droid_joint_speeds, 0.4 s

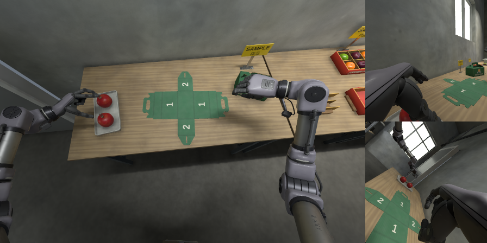R joints 26 26 103 86 -86 -61, 551 -209 221, 31 43 -85, 6 88 47, 13, tips 15 27 108, 23 65 109, 5 43 74, -11 40 66, -27 37 60. L joints 4 58 82 128 -53 -41, 506 429 147, 19 -71 -68, -87 19 -45, 86, tips 15 5 125, 25 -95 127, 5 -98 125, -11 -40 66, -27 -38 59. Torso joints 457. Base. Head 3 69. Camera 216 3 744, 36 2 -93, 5 -100 0

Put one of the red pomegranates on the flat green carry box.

[0.00, 0.01, 0.00, 0.01, 0.00, 0.00, 0.87, 0.000, 0.000, 0.000, 0.000, 0.000, 0.000, 0.000, 0.000, 0.000, 0.000, 0.000, 0.000, 0.000, 0.000, 0.000, 0.04, 0.03, -0.52, 0.16, -0.44, -0.08, 0.23, 0.001, -0.033, 0.005, 0.001, 0.005, 0.004, 0.000, 0.019, 0.000, 0.000, 0.000, -0.006, 0.000, 0.000, -0.006, 0.000, 0.000, 0.000, 0.000, 0.00, 0.00]
